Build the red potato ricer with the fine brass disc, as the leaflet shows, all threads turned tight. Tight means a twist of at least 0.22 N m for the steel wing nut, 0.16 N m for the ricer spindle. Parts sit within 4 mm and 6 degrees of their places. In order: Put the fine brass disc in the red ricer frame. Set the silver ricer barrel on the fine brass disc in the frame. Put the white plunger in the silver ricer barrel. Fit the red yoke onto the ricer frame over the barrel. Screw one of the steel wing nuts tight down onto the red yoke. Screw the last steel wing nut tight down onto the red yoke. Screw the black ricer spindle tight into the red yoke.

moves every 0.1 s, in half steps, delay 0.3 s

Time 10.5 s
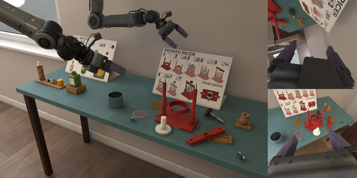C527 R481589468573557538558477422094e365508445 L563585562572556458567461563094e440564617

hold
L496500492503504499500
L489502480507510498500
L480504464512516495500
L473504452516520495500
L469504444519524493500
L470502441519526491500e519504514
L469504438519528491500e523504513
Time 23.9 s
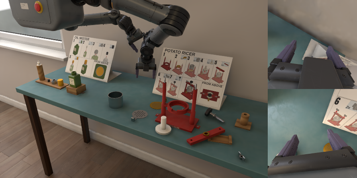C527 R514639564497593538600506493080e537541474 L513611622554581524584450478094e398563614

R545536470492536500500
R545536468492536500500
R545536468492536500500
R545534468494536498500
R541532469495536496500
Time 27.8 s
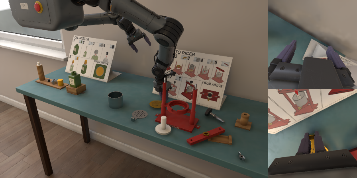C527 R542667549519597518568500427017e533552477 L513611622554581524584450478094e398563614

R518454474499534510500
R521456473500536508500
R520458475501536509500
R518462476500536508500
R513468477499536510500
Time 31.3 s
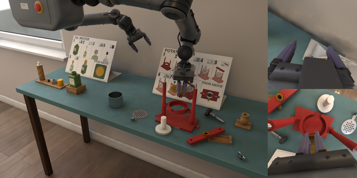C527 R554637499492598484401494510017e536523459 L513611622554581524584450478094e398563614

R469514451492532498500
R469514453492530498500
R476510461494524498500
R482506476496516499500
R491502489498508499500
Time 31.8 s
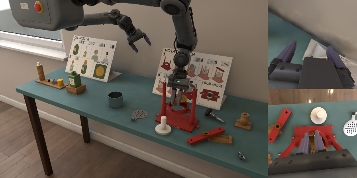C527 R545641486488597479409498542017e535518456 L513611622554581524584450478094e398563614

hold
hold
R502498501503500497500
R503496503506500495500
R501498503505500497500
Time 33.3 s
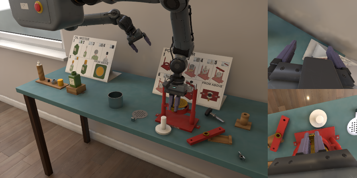C527 R543646482492599486415501552017e534515454 L513611622554581524584450478094e398563614

hold
hold
hold
hold
R500500500500500500513
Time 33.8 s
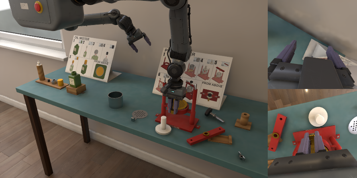C527 R543649482497600494415501552017e534512454 L513611622554581524584450478094e398563614

hold
hold
hold
hold
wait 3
R500476500
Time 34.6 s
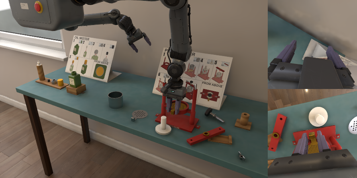C527 R543649482497600494415501552030e534512454 L513611622554581524584450478094e398563614

R499452502500500500540e493460489
R496448507500498500540e491458489
R481458513501494503540
R457476522503484503540
R439494534506474502540
R421508540508468502540
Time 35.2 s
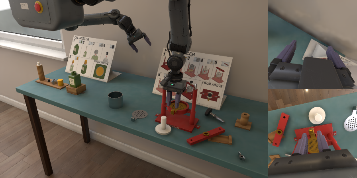C527 R542640483497600494414501551030e533505452 L513611622554581524584450478094e398563614

R411514546507466504529
R408516547508464502500
R409514550508464502500
R410512554506466502500
R413512559508466500500
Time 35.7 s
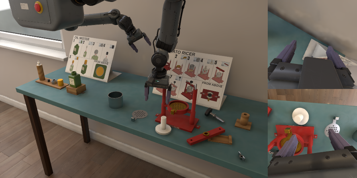C527 R522640493496600499403496526094e533506453 L513611622554581524584450478094e398563614

R416512562508466500500
R420510561506466500500
R427508566508466500500
R432508565508466500500
R435508568509466499500
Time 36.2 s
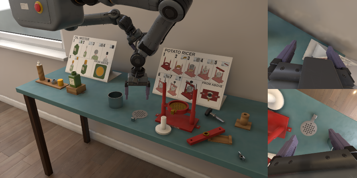C527 R498643509494600504400495492094e534523455 L513611622554581524584450478094e398563614

R435508570509466499500
R438506571507466498500
R444506566507470498500
R456504554505476497500
R470502535503484499500e492534539
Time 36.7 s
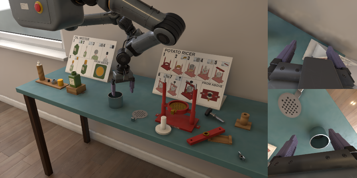C527 R479645528493599510409497459094e531546464 L513611622554581524584450478094e398563614

R488502519e500514521
R498500506502498501500
hold
hold
R497520501
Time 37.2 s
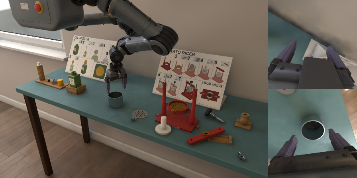C527 R470646539492599512417500445094e528560476 L513611622554581524584450478094e398563614

R495540503498500499500
R494546505
R496546507
R497542503
R497532503
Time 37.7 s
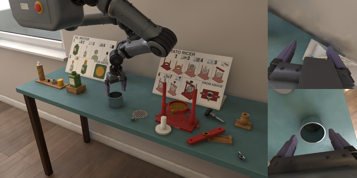C527 R469652539492599512417500444094e526562476 L513611622554581524584450478094e398563614

R499516502
R500504500
hold
R500500500500500500482
hold
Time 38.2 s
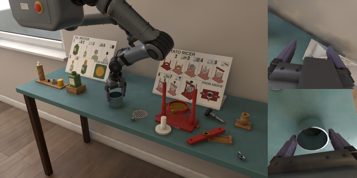C527 R469660540492599512417500444094e524565476 L513611622554581524584450478094e398563614

hold
hold
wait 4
R503476497
R508456494500502500500
R523458486500512500500
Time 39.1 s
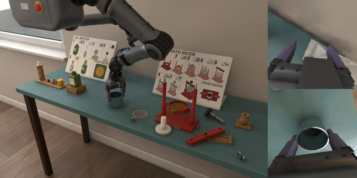C527 R469660540492599512417500444086e524565476 L513611622554581524584450478094e398563614

R537472476497522501500
R552484461496530501500
R564492455496536499500
R566494449498538499500
R566494449498536499500
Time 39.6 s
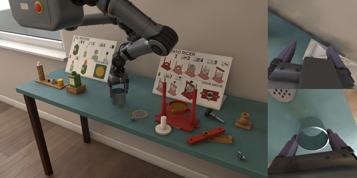C527 R475652535493599512411499455086e527559472 L513611622554581524584450478094e398563614

R566490443498536499500
R567486439498536499500
R568480429498534499500
R568474423498532499500
R566466420498530499500
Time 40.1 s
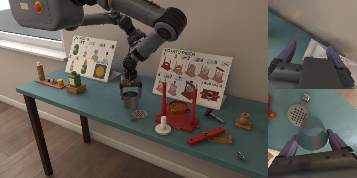C527 R493650521498599511401499489086e532541460 L513611622554581524584450478094e398563614

R566458422498528499500
R565448426498526499500
R563442432498526499500e487392494
R562436433499528497500
R563434438501528498500
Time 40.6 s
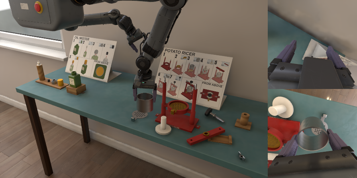C527 R512641499501600509402499519086e534513454 L513611622554581524584450478094e398563614

R563432440500526500500
R565432447499526497500
R568444462499530497500
R569460481501532498500
R554482500501534498500
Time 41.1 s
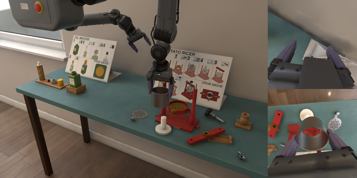C527 R529623482504600508410500544086e528484453 L513611622554581524584450478094e398563614

R538500512501534498500
R528514523501536498500
R526520531503536497500
R524526537503536497500
R523530541503538499500
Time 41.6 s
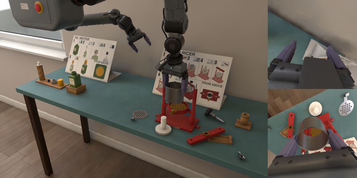C527 R544618480508599507429501570086e524477453 L513611622554581524584450478094e398563614

R521536546503536497500
R519538548503532497500
R511530539503524499500
R508520528501516498500
R506508514501508498500
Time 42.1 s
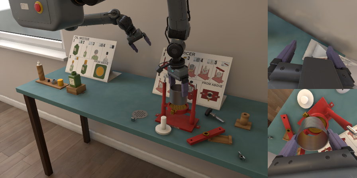C527 R550627491513599505458500591086e529490452 L513611622554581524584450478094e398563614

hold
hold
R500498500500500500500
hold
R500502500501506498500
R501504498502512494500
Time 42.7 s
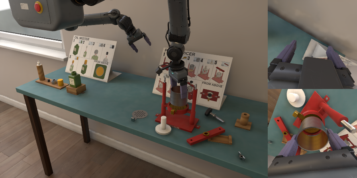C527 R552631497514599505468500595086e532499452 L513611622554581524584450478094e398563614

R499508497505516491500
R496510499505516491500
R498508499503516490500
R500506500502512492500
R499506497503506497500
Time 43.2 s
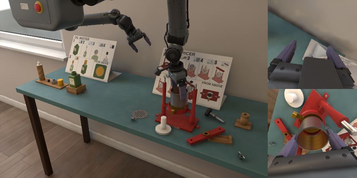C527 R552633496518598505476499597086e532500452 L513611622554581524584450478094e398563614

R499504497
R496502499498492499500
R494500498496480499500
R494500498498474499500
R499500497497470501500
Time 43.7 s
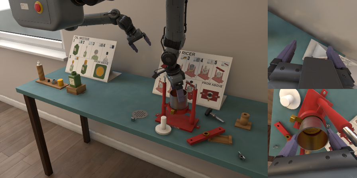C527 R551635496524597506484498599086e532502452 L513611622554581524584450478094e398563614

R501500498494468505500
R502502501494470506500
R502502501495478509500
R502502501497486510500
R502502501498504508500
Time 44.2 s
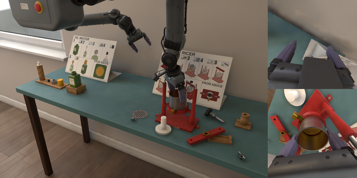C527 R550636496521597509460500592086e532502453 L513611622554581524584450478094e398563614

R502502501498520506500
R502504501499526504500
R504504501499524502500
R502502501500516500500
hold
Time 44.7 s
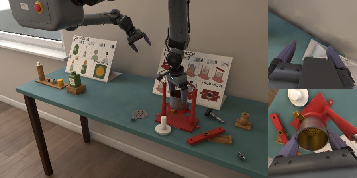C527 R551637496513599507457500590086e533504453 L513611622554581524584450478094e398563614

hold
R502502501501500498510
hold
hold
hold
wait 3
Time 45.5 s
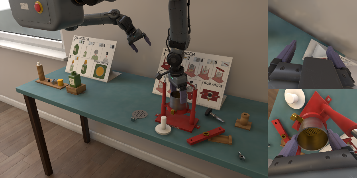C527 R551638496513599504468500595086e533506453 L513611622554581524584450478094e398563614

hold
hold
hold
R496478499
R493458496500500500466
R490448491
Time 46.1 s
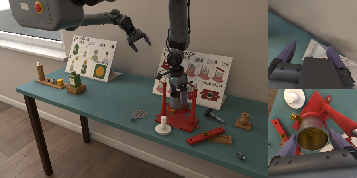C527 R552638496514599505468500595094e533506453 L513611622554581524584450478094e398563614

R483452482499498502500
R473466466499494502500
R465484451500492500500
R458500441500490500500
R452512437500488500500
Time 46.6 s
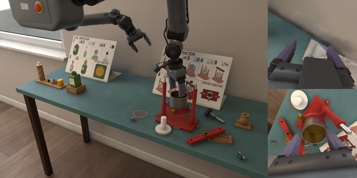C527 R548627493513599505467500594071e531495452 L513611622554581524584450478094e398563614

R453530448502488501500
R457548462502488501500
R465562479500488500500
R472568489500488500500
R480556498501492498500
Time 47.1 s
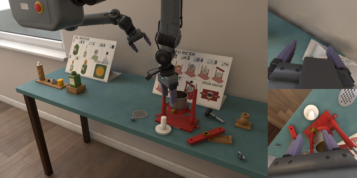C527 R536631478513599506457500590060e528488452 L513611622554581524584450478094e398563614

R485538500501496498500
R494520500
hold
hold
hold
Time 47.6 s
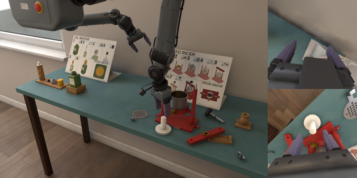C527 R530645476513599508450500587060e532502451 L513611622554581524584450478094e398563614

R503516503499498502500
R505532504
R505540506
R505540504
R505534504
R503526503498500499500
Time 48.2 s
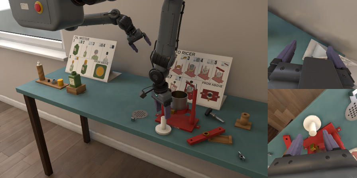C527 R531649477512599508449499586060e532507451 L513611622554581524584450478094e398563614

R502514501
hold
hold
R498500499500500500460
R498500499500500500460
